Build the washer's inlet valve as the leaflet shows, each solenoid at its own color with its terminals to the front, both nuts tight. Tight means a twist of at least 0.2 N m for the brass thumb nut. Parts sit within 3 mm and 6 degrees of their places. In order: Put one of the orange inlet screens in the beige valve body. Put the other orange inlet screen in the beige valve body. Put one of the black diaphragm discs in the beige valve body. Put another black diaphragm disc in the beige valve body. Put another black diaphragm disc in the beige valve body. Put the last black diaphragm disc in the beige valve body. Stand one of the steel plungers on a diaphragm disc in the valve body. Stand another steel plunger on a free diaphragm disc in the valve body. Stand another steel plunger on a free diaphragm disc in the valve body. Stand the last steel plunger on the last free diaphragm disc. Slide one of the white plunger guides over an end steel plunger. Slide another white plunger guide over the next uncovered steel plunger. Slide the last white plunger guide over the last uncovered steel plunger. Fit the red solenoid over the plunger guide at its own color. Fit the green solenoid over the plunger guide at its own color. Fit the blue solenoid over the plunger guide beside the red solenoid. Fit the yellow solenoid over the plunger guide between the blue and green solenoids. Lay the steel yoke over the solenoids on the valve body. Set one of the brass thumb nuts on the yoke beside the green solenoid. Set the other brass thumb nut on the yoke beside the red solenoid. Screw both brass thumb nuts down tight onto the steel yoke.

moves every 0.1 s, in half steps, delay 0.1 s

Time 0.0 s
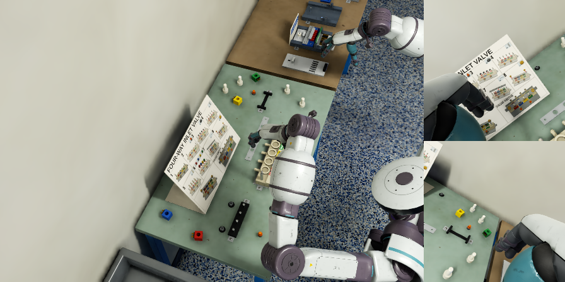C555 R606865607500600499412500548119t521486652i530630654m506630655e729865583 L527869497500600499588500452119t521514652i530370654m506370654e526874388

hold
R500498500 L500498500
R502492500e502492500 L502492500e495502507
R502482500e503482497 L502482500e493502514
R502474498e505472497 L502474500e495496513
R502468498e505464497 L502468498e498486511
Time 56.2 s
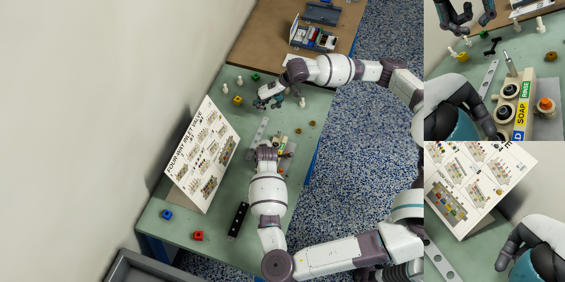C555 R529912580500600500400500505013t524535633i526581636m508555593e664885601 L526934525511599502520500402001t524459633i527431635m509445583e526885383

Lt501494498i501504498m500500497
Lt501495499i501503499
L500502502t500499500i500501500m500500501
L500500502t500501500i499500500m500500502
Li500499500
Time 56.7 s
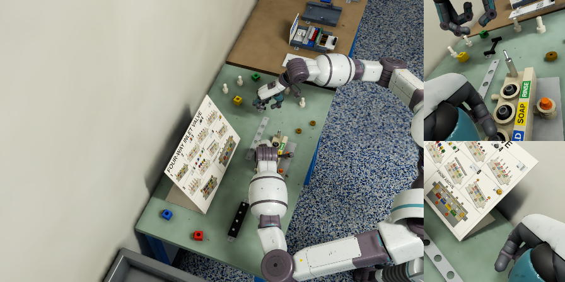C555 R529912580500600500400500505013t524535633i526581636m508555593e664885601 L526934525511599502520499402001t524459633i527430635m509445581e526885384

Lt500502500
Lt500502500i500498500
Lt500504500i499496500
Lt500506500i498492500m500501503
L500498500t500499500i499497500m500501506
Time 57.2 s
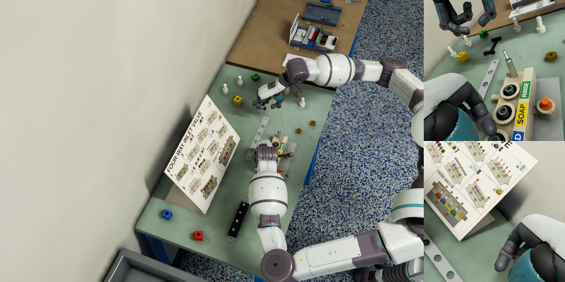C555 R529912580500600500400500505013t524535633i526581636m508555593e664885601 L526934525511599502520499402006t524463633i527427635m509445582e526885384

L500488498t500501500i499496500m500500507
L501474494t500503500i499495500m500500506
L500456482500502502500t500503500m499500504
L498446464t501501500m499500503
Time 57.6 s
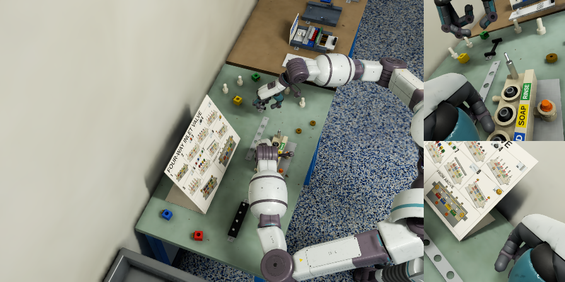C555 R529912580500600500400500505013t524535633i526581636m508555593e664885601 L527930524510599502520500402012t524465633i526420635m509446591e525883382

L496448437501502504500i500499500m500500502
L495460415499504504500e502468420
L494472401499504504500e509468406
L493478397499504504500e518470399
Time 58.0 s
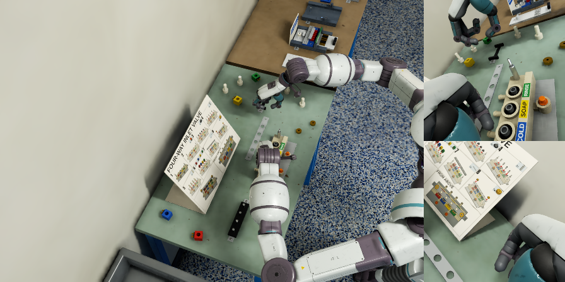C555 R529912581500600500400500505013t524535633i526581636m508555593e664885601 L526922513508600502518500402013t525465633i526418635m509446593e525879372

L494488395501504504500e525476396
Re500494502 L495496397501504504500e532478396
L497510396498504502500e537482401
L496518400499506504500e540482407
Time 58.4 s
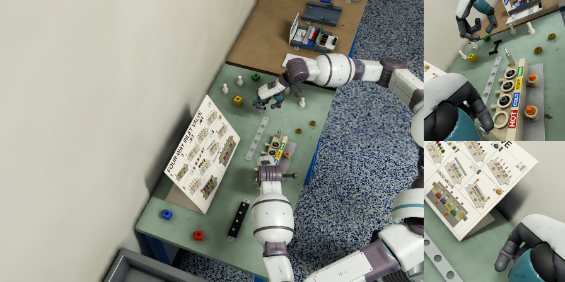C555 R529912580500600500400500505013t524535633i526581636m508555593e664884601 L524919489503600503515502401013t525465633i526418635m509446593e532872345

L496536413e541490419
L496550429498504502500e537496436
L497558451498502502500
L497564470498502502500
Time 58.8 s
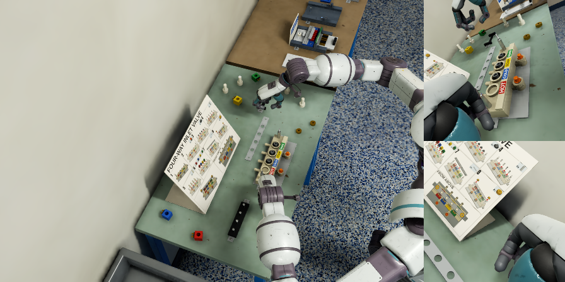C555 R529912580499600500400499505013t524535633i526581636m508555593e664884601 L523926472501600502512502401013t525465633i526418635m509446593e540871331

L499554486500502502500
L499538494
L500520498
hold
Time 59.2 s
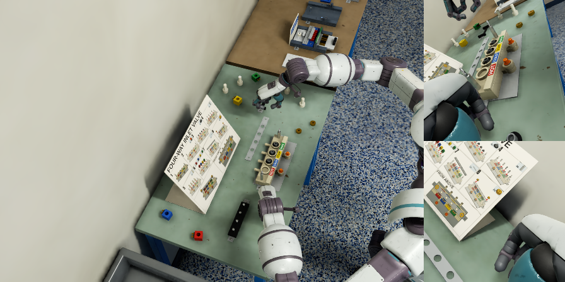C555 R529912580500600500400500505013t524535633i526581636m508555593e664884601 L523936469500600503511503401013t525465633i526418635m509446593e542874329

hold
hold
L502500502
L507502503
L511504504
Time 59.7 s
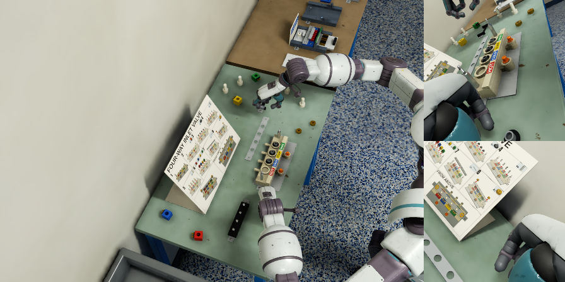C555 R529912580500600500400500505013t524535633i526581636m508555593e664884601 L523937469500600503511503401013t525465633i526418635m509446593e542874329

L514506507
L514510509
L514514509
L512518506
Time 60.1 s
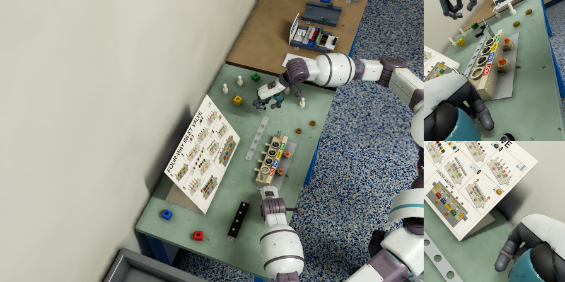C555 R529912580500600500400500505013t524535633i526581636m508555593e664884601 L526938470500600502511502401013t525465633i526418635m509446593e542876330

L509516504
L504514501
L502512500t499498500i500502500
L500508500t500495500i501505500
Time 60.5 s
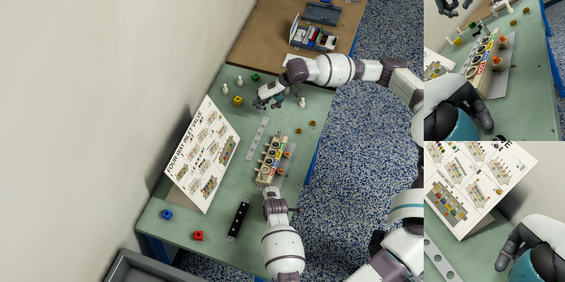C555 R529912580500600500400500505013t524535633i526581636m508555593e664884601 L528941471500600502511502401013t525465633i526418635m509446593e542877331

L500504500
Lt500497500i501505500
Li500505500
L500500500i500505500
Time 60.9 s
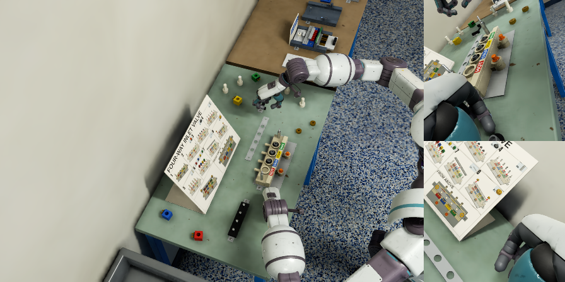C555 R529912580500600500400500505013t524535633i526581636m508555593e664884601 L528942471500600503511503401005t524461633i527424635m509446593e542878331

Lt500498500i501505500
Lt500496500i501505500
Lt500496500i501505500
Lt500500499i500501500
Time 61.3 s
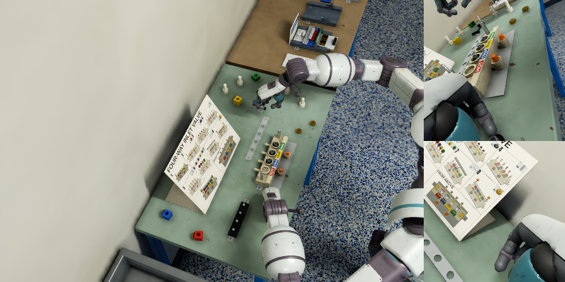C555 R529912580500600500400500505013t524535633i526581636m508555593e664884601 L528942471500600503511503401001t524459634i527430636m509446593e542878331

Lt500498498i500502498m500500499
Lt501496498i501504497m500501496
Lt501495498
L500498502t501493498i501506497m500500496
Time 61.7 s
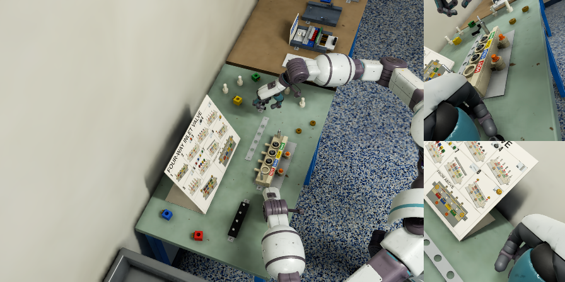C555 R529912580500600500400500505013t524535633i526581636m508555593e664884601 L528942471500600503511503401001t524459633i528430636m509446590e542878331

L501486504m500500496
L504472509m500500496
L511462528500496500500m500500496
L520462551500494500500e475504543
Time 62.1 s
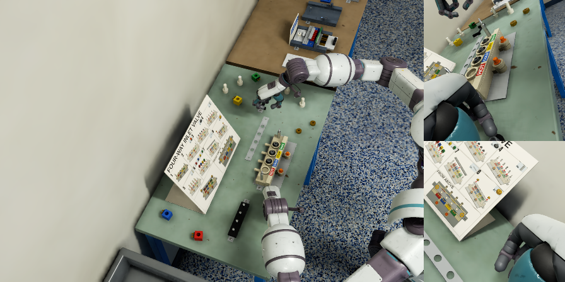C555 R529912580500600500400500505013t524535633i526581636m508555593e664884601 L528939472500600503511503401000t524459634i527430636m509446585e541877333

L529466573500492500500m500500496e466514565
L535470588500490500500e464524584
L535476599498490500500m500499497
L523474599500490500500
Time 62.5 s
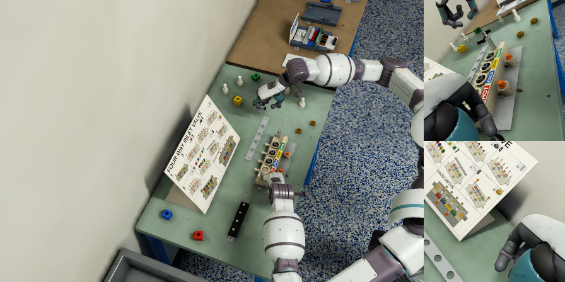C555 R529912580500600500400500505013t524535633i526581636m508555593e664884601 L535932488500600502518502402000t524459634i527430636m509446581e534882349

L505478591500490500500
L485480577500492500500m500499498
L459480563500492500500
L441484548500492502500e483490549
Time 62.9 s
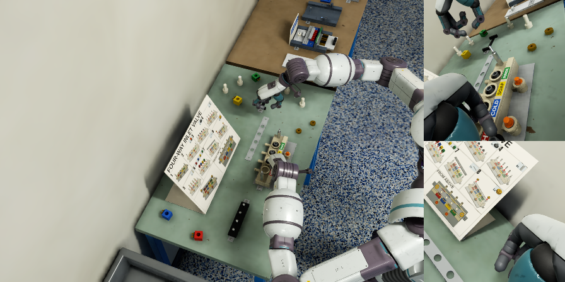C555 R529912580500600500400500505013t524535633i526581636m508555593e664884601 L534927506500600501524501403001t524459634i527430636m509445579e528885367

L441496536500494502500e487490534
L451506528500496500500e493496524
L469518515e499506515
L485522507502498502500e503510503
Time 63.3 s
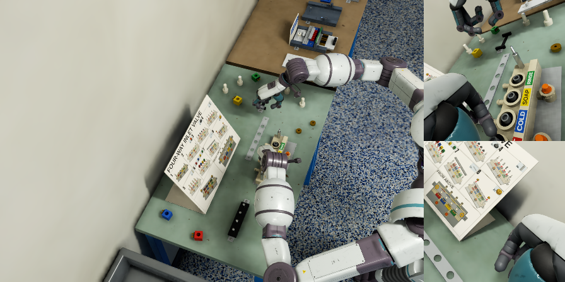C555 R529912580500600500400500505013t524535633i526581636m508555593e664884601 L523927513500600501528501404001t524459634i527430636m509445578e527883373

L498518500
L500504500
hold
hold
